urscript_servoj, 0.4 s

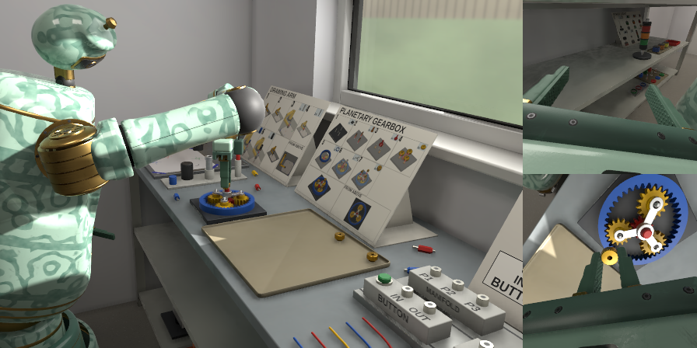R joints 121 7 -100 87 -107 99 -98, 522 22 865, 0 0 -100, 56 83 0, 23. L joints -33 20 20 88 164 -89 59, 232 310 607, 69 -72 -7, -71 -66 -25, 110. Torso joints 163. Base. Camera 24 -1100 1276, 45 84 -30, 88 -47 1
servoj([2.1032, 0.1260, -1.7451, 1.5207, -1.8648, 1.7292, -1.7185]) # right
rq_move(203) # right
servoj([-0.5748, 0.3430, 0.3427, 1.5347, 2.8577, -1.5554, 1.0267]) # left
rq_move(0) # left
set_torso([0.163])
set_base([0.000, 0.000, 0.0000])

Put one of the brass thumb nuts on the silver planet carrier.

servoj([2.1114, 0.0575, -1.7903, 1.4430, -1.8126, 1.6804, -2.3207]) # right
rq_move(254) # right
set_base([0.000, 0.000, 0.0004])
